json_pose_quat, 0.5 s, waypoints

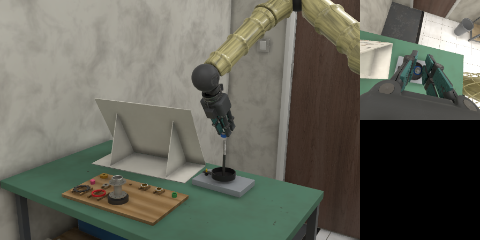R 501 -505 213, -33 -46 -83, -81 58 0, 21. Base. Camera 603 861 614, 4 -96 -27, -100 -4 0
{"arm": {"position": [0.501, -0.505, 0.213], "rotation": [0.262, 0.438, -0.850, 0.135], "gripper": 0.021}, "base": [0.000, 0.000, 0.000]}

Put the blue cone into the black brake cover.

{"arm": {"position": [0.488, -0.516, 0.209], "rotation": [0.266, 0.436, -0.849, 0.136], "gripper": 0.016}, "base": [0.000, 0.000, -0.001]}
